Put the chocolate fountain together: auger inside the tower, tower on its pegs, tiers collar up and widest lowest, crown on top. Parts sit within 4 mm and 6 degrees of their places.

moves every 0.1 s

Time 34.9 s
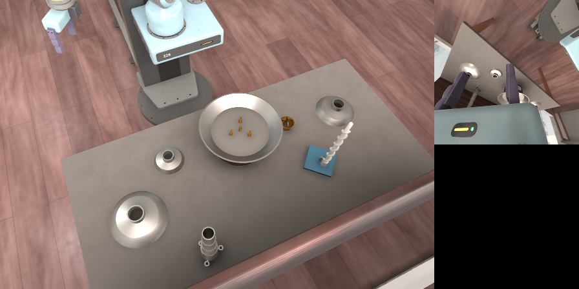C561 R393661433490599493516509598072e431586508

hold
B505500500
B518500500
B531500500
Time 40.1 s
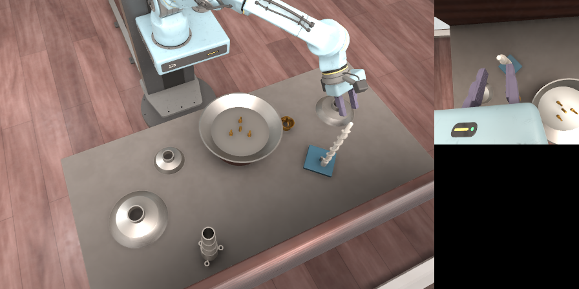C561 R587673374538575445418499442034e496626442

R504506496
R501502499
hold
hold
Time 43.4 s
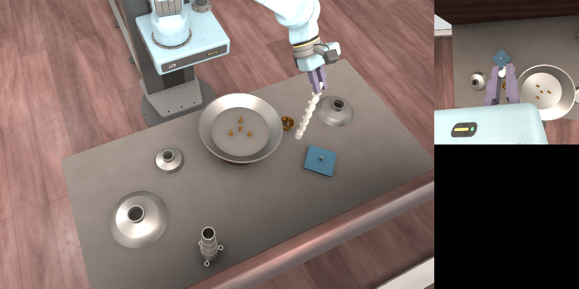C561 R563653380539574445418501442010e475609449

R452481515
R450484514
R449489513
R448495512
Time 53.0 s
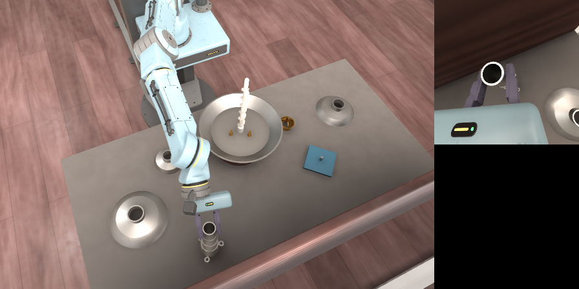C561 R494688296517553417402500480031e457656415

R503456521499505500500
R505455527500508500500
R507455529500510500500
R508455530500510500500
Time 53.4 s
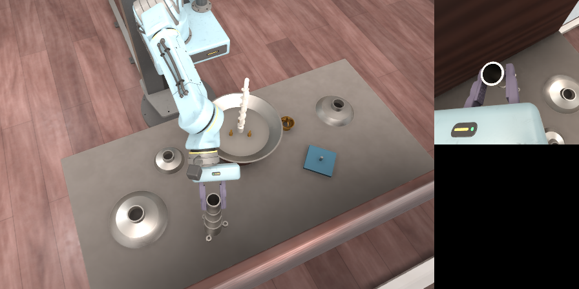C561 R496668308507553415400500492031e460634425

R508456531500510500500e510462527
R508457532500509500500e509466527
R508458532500509499500
R508458534500510500500
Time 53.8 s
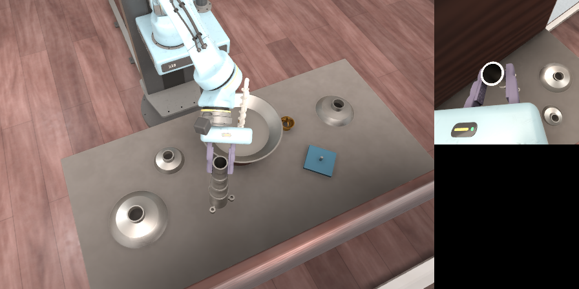C561 R499649322495553415400501506031e464618437

R508459536500510500500
R508460536500509500500
R507461537500509500500
R508461539500510500500
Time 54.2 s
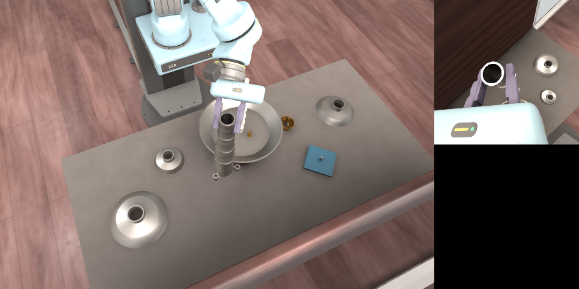C561 R502632338483553417402500521031e469607450

R508463540500510500500
R507464540500509500500
R507464541500509500500
R507466542500509499500
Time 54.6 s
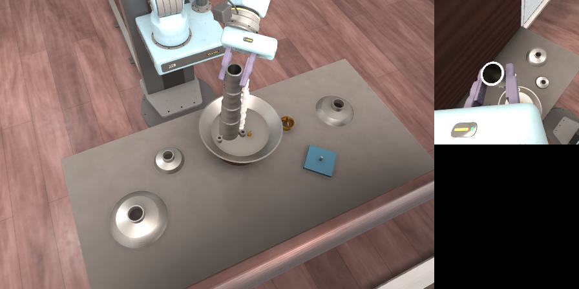C561 R504616356471553420406500534031e472599463

R507467542500509499500
R507467544500509500500
R510470546500510500500
R513476546500511500500
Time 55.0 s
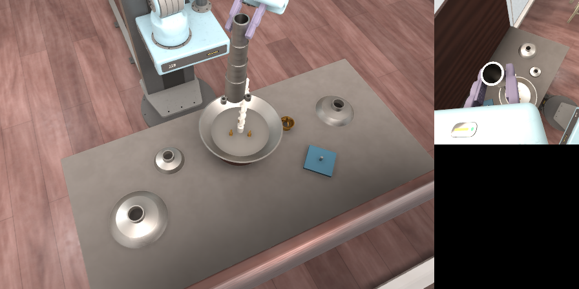C561 R507602376460553425412501548031e475594474

R517486544500513500500
R520498540500513500500
R517510528500510500500
R512516516500506500500
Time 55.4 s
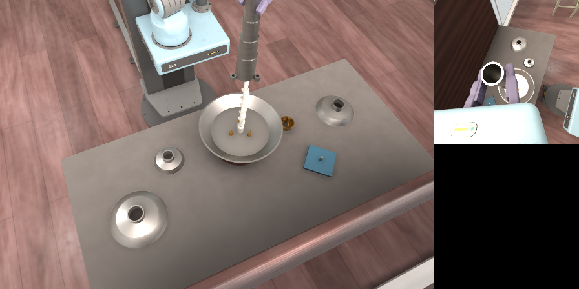C561 R514603391448553433421501561031e481594480

R507514506500503500500
R503508502
R501503500
hold
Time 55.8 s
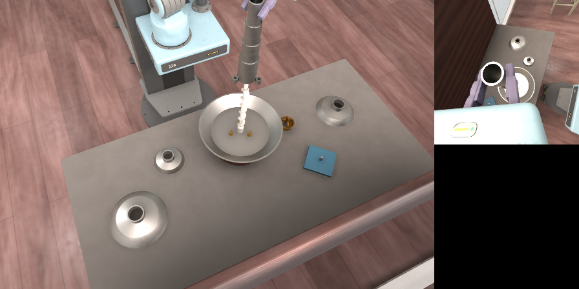C561 R515606392447553434422501563031e482594480

hold
hold
hold
R500505500
R500510499
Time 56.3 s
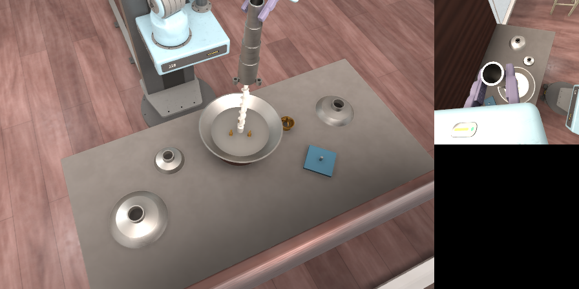C561 R515608391447553434422501562031e482594480

R500514499
R501516500e496499497
R500517501
R499519500
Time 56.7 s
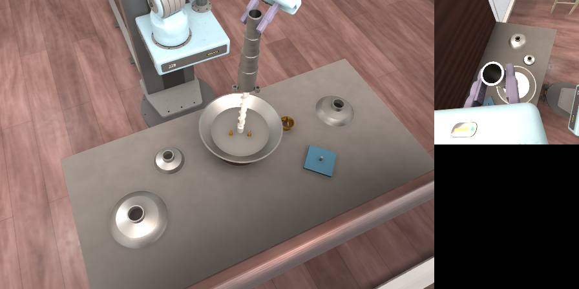C561 R515615391447553434422501563031e480593479

R500526500
R500534500
R500540501
R500543501
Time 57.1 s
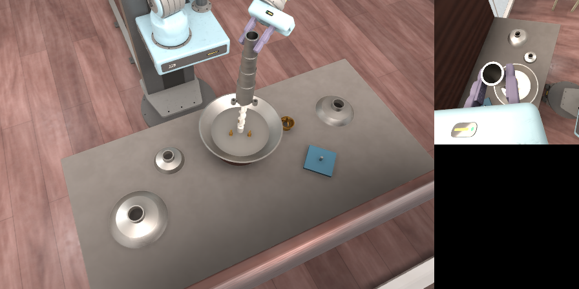C561 R515631391448553433422501562031e480593479

R500544500
R500544500
R500545501
R500543501
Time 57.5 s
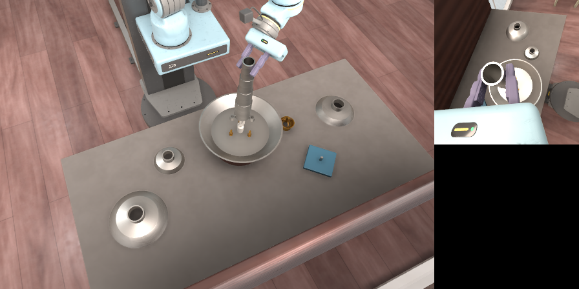C561 R515651391448553433422501562031e482595475

R500538500
R500531500500500501500e505508487
R500520500
R500509500
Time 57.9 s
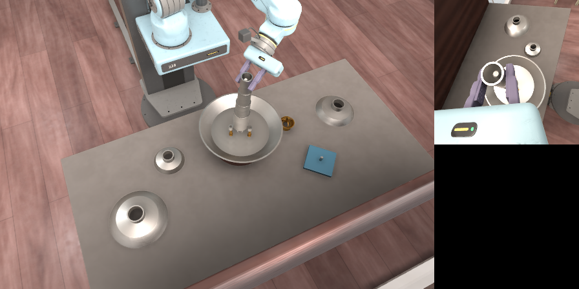C561 R515663391447553434422500562031e484598471

hold
hold
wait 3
R500500501
R501501501
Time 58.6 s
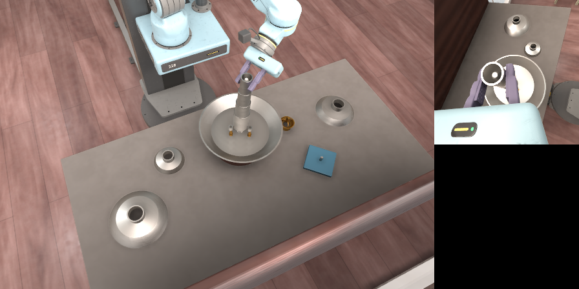C561 R515663391447553434422500562031e484599470

R502503501
R502504500
R500505500
R500505500
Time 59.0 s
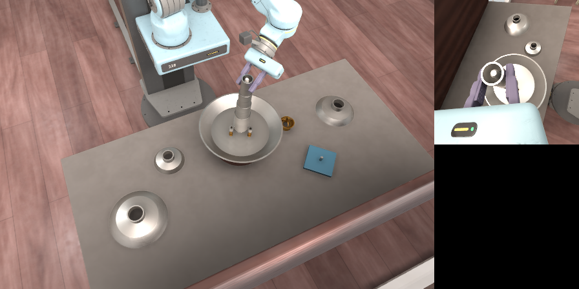C561 R516665392447553434422500562031e485599470

R500505500
R500505500
R499505500
R500505500
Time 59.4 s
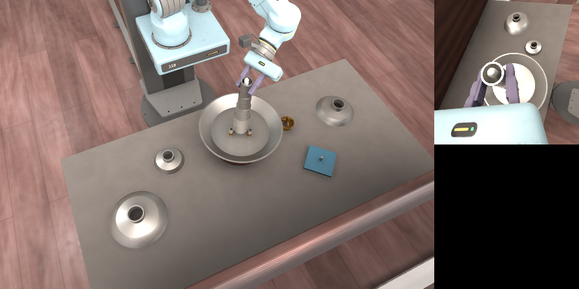C561 R516667391447553434422500562031e485600469

R500505500
R500505501
R500505501
R500505500
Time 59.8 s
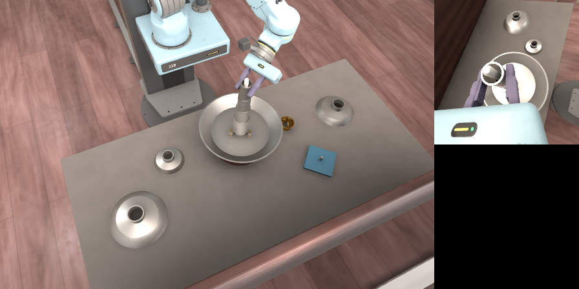C561 R515670392447553433422501562031e486600468

hold
R500500500500500500500
hold
hold
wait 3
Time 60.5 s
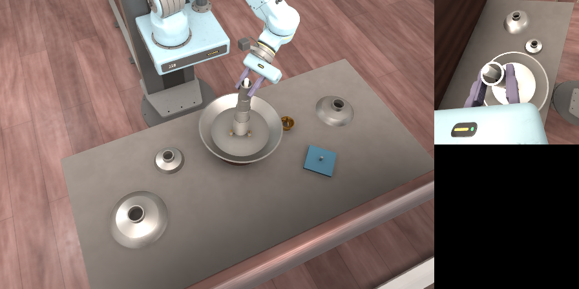C561 R515670392447553433422501562031e486600468

R501500499500500500512
hold
hold
hold
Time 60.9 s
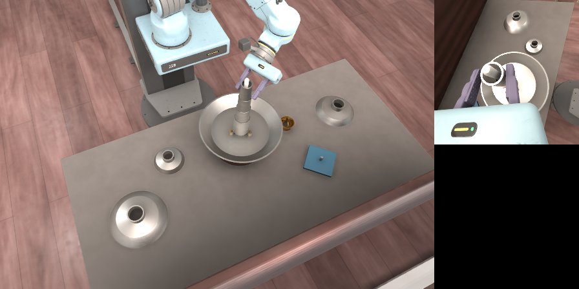C561 R516670392447553433422501562043e486601468

R500500500501500500529
R501498503
R503495507
R508489514
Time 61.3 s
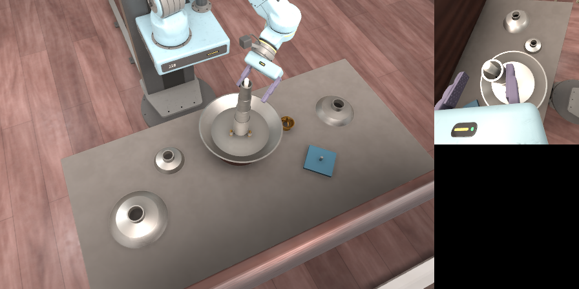C561 R517668394447553434422500562072e486600469

R513482520
R511480518500499500500
R502484511501497500500
R489490498501495500500
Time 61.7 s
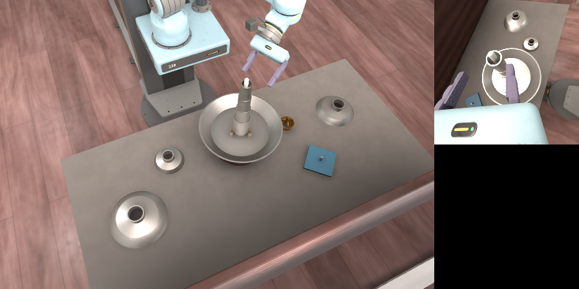C561 R519661400450554433420500560072e485597475

R477494486502493499500
R467498476503490499500
R460500471503488499500
R457504469503488498500
